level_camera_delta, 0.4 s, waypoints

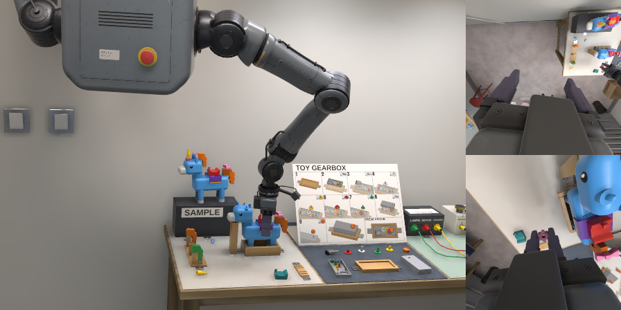R 148 721 1835, 0 100 0, 3 0 100, 21. L -356 247 1919, 0 100 0, 100 0 -3, 94. Base. Camera 838, 1 25 97, 100 -6 0

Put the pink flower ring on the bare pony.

R453402541499554500495 L500500500 B500500500
